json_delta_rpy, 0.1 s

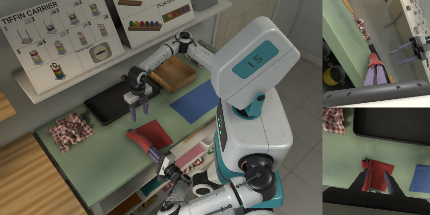R 480 -218 902, 0 0 -100, -74 -67 0, 60. L 445 -106 810, 67 -74 1, -23 -20 95, 6. Base. Camera 360 675 1942, 1 -67 -74, -100 -2 0

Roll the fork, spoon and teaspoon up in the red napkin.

{"left": {"position": {"x": 0.0, "y": -0.1, "z": 0.5}, "rotation": {"roll": 2.6, "pitch": -2.7, "yaw": -0.1}, "grip": 0.03}}
